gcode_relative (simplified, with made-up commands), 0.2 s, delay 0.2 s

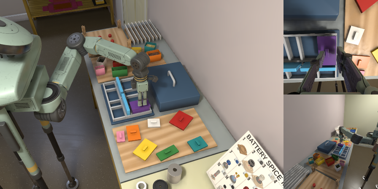R 640 130 108, 1 0 -100, 21 -98 0, 33. Base. Camera 602 -815 1082, 3 71 -70, 100 -5 -1

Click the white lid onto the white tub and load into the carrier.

G91 G1 X21.4 Y-30.1 Z-12.1 A0.0 B0.6 C-4.4 S32.6
